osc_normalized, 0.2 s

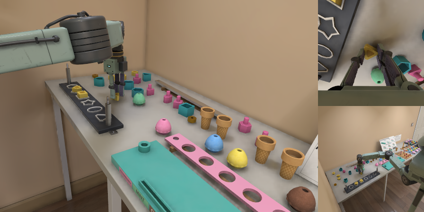R 798 137 38, 0 0 -100, 93 38 0, 32. Base. Camera 332 -597 370, 64 65 -41, 73 -68 6

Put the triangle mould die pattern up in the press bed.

[-0.082, -0.072, 0.197, -0.001, -0.001, -0.077, 0.99, 0.000, 0.000, 0.000]
